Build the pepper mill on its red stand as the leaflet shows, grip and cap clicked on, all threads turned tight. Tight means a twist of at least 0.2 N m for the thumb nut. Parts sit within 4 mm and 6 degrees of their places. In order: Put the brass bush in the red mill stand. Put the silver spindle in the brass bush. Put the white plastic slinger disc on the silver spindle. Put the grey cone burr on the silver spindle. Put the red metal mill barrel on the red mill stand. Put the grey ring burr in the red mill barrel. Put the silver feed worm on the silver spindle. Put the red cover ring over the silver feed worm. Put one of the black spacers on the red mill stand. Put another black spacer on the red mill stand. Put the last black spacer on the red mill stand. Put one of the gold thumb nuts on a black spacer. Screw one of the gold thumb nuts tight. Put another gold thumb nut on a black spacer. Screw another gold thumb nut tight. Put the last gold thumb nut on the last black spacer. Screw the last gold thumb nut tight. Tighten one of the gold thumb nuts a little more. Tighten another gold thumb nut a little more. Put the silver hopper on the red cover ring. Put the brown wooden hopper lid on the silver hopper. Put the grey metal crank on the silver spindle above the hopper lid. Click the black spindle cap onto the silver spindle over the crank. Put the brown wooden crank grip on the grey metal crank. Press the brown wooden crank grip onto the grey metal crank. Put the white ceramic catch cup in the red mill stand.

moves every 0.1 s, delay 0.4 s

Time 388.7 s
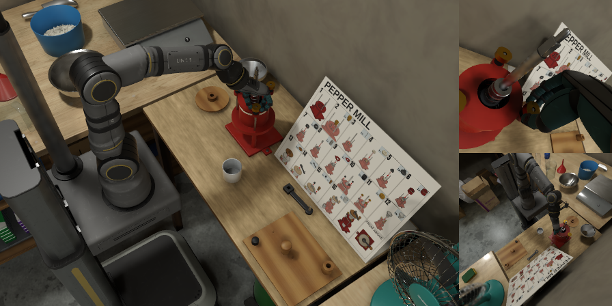C555 R522746463499600500599501488016t511525604i519552605m504556605e434676420

hold
R500499496500522501500
R500499496500540501500t508518494m500490496
R500499496500539501500
R499499496499525500500
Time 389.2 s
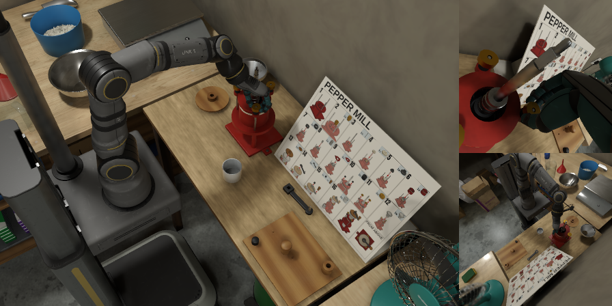C555 R522745463501600500594499466016t512525604i519551605m504556606e438676422

R499498496
hold
hold
hold
Rt505510497i499495498m500495498
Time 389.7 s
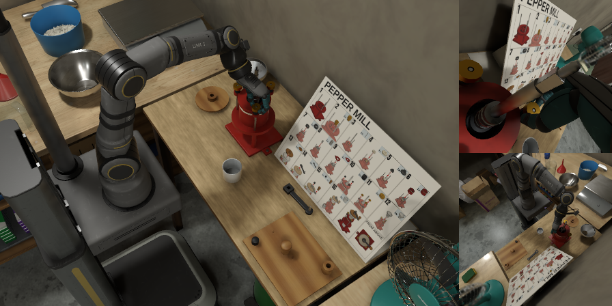C555 R523745463501600501576500435016t512524604i519551605m504556606e446678425

Rt500501500i500499500m500499500
Rt500499500i500501500m500501500
Rt500499500i500502500m500502500
Rt501499500i500502500m500503500
Rt500499500i500502500m500503500
Rt501495500i499508500m500504500
Ri499509499
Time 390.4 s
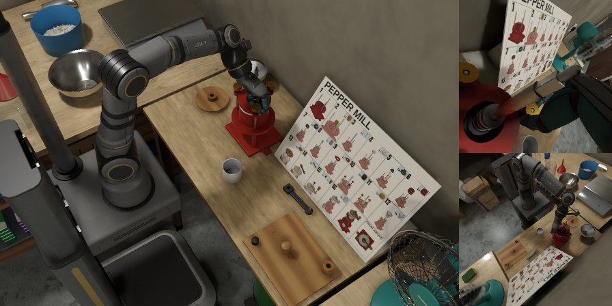C555 R523745463501600500574499433020t512522605i520552606m504557606e446678425

Rt501497499i498506499m500501499
Ri499501500
R500500500500492500500t500501500
R500500500500476501500
R500500500500462500500
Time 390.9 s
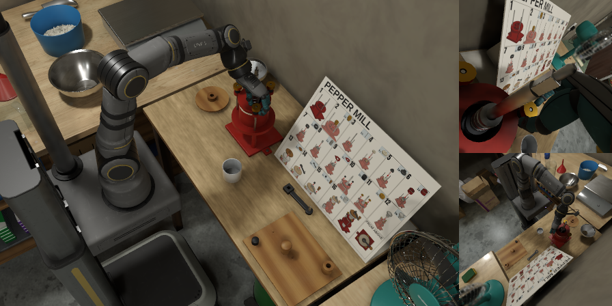C555 R522745462501600500574499432030t513518605i519560605m504561606e446678425

R500500499500453500500
R500500499500451500500
R500499500501450500500
R501499500501450500500
R501498500501449499500
